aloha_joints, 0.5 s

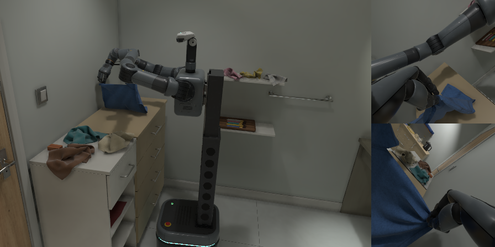R joints 63 54 -29 69 100 -82 -63, 700 -259 1170, 27 6 -96, 14 99 10, 0, tips 15 40 124, 23 43 122, 6 51 125, -13 48 121. L joints 101 35 -67 97 117 -57 -16, 451 -192 1225, -1 -8 -100, 14 99 -8, 0, tips 16 -38 124, 24 -53 125, 6 -52 125, -13 -47 121. Torso joints 723. Base. Camera -64 1776 1735, 7 -92 -38, -99 -9 5
[1.768, 0.604, -1.173, 1.686, 2.043, -0.991, -0.275, 0.00, 0.016, -0.038, 0.124, 0.024, -0.053, 0.125, 0.006, -0.052, 0.125, -0.013, -0.047, 0.121, 1.108, 0.949, -0.498, 1.209, 1.745, -1.438, -1.103, 0.00, 0.015, 0.040, 0.124, 0.023, 0.043, 0.122, 0.006, 0.051, 0.125, -0.013, 0.048, 0.121, 0.723, 0.000, 0.000, 0.000]

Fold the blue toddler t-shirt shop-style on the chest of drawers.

[1.865, 0.527, -1.123, 1.568, 2.080, -1.015, -0.228, 0.00, 0.019, -0.061, 0.115, 0.023, -0.041, 0.120, 0.006, -0.044, 0.122, -0.013, -0.047, 0.121, 1.162, 0.988, -0.441, 1.171, 1.785, -1.506, -1.116, 0.00, 0.020, 0.062, 0.115, 0.023, 0.036, 0.119, 0.006, 0.044, 0.122, -0.013, 0.047, 0.121, 0.723, 0.000, 0.000, 0.000]
